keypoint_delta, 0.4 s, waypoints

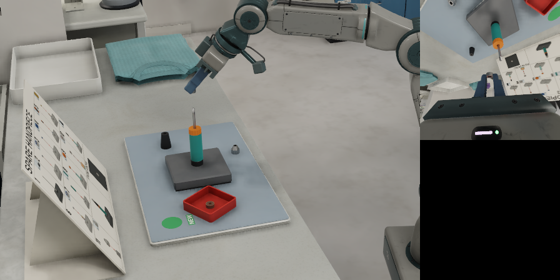R -73 627 1461, -62 77 16, -26 0 -97, 14. Base. Camera 852, -2 47 88, 100 5 0

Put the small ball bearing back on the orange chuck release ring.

R500518470497501487504501512
